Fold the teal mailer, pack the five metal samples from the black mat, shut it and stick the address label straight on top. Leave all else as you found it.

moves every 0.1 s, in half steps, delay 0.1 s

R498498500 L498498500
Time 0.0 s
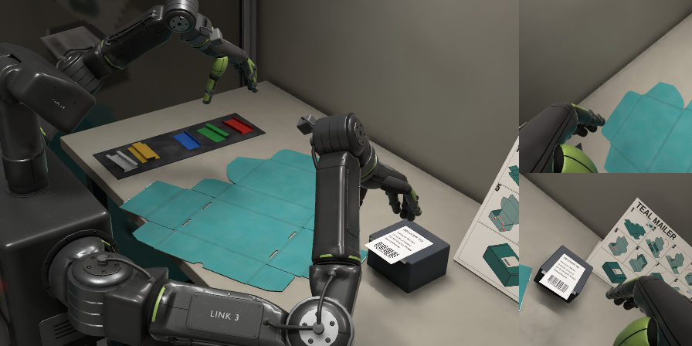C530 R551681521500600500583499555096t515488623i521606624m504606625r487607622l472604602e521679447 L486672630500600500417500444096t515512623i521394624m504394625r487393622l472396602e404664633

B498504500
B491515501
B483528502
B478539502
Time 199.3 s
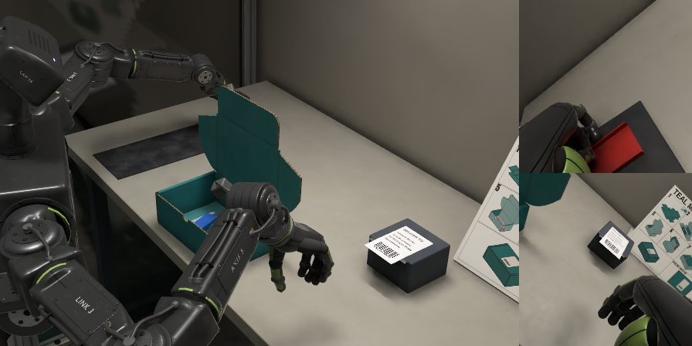C530 R517701507500600500577500564036t515521624i521573625m504573625r487573622l473575609e465673425 L487740721500600500422500438026t516482606i516425607m507457574r490460566l479461559e404673672

hold
L496500500t500499501i500504501
Lt500499500i500501500
Lt500496499i500504499m500500498r500500498l500499498
Lt501492498i501508497m500500497r500500497l501500497
Lt501492498m500500497r500500497l501499497
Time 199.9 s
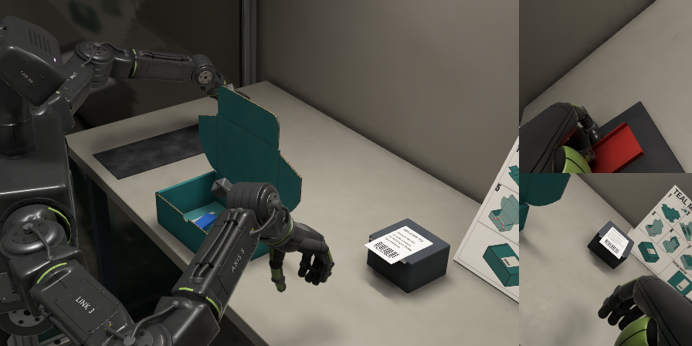C530 R517701507500600500577500564036t515521624i521573625m504573625r487573622l473575609e465673425 L487741721500600500422500438022t516479606i517428607m507457573r490460565l478461558e404673672

L496496500t501490498i501510497m500500497r500500497l501499498
L496488500m500500497r500500497l501500498
L498480500m500500497r500500497l500500498
L498476498t501490497m500500497r500500497l500500498
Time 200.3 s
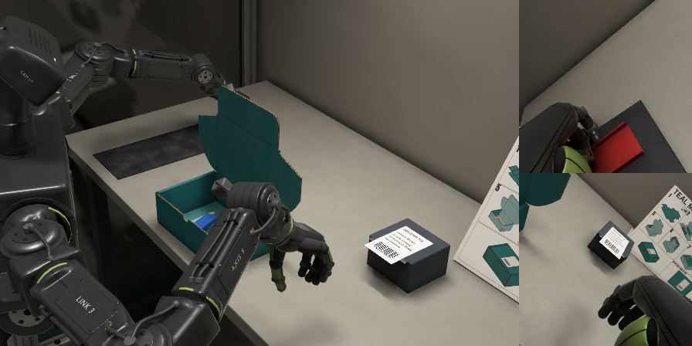C530 R517701507500600500577500564036t515521624i521573625m504573625r487573622l473575609e465673425 L487740721500600500422500438022t516479607i517429607m507457570r490460561l479460555e403673672

L498466498
L498446498m500500497r500499498l500499498
L500448496
L500472496m500500497r500499498l500499498
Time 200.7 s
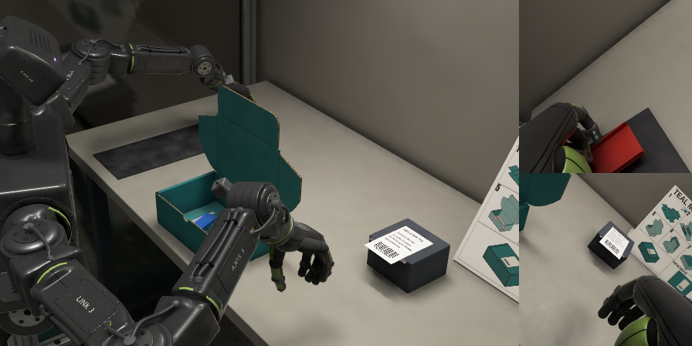C530 R517701507500600500577500564036t515521624i521573625m504573625r487573622l473575609e465673425 L487731721500600500422500438022t517479607i517429607m507457566r490459558l479459553e401670672

hold
hold
Lm500498499r499499499
hold
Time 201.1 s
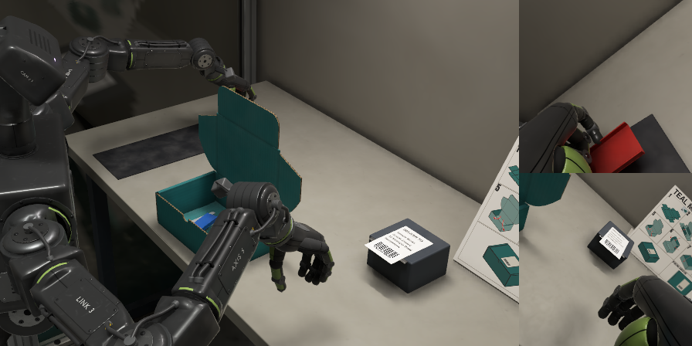C530 R517701507500600500577500564036t515521624i521573625m504573625r487573622l473575609e465673425 L487730721500600500422500438022t517479607i517429607m507455563r490458556l478459551e402670672

hold
L496494498
hold
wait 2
L506462478500502500500
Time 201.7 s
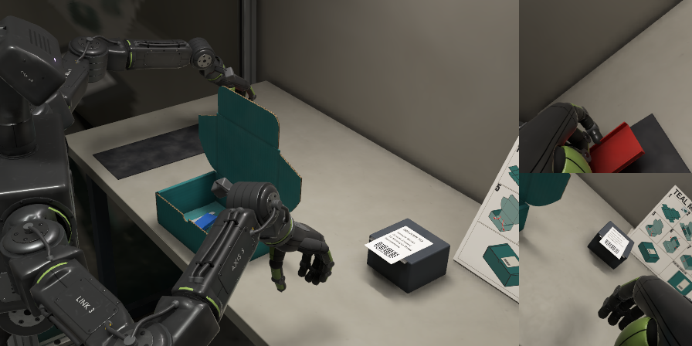C530 R517701507500600500577500564036t515521624i521573625m504573625r487573622l473575609e465673425 L487729721500600500422500438023t517479607i517429607m507455563r490458556l478459551e401670672

L511432457500506500500
L494436439500518500500
L473458430500528500500e443500506
L454476422500536500500e425512505
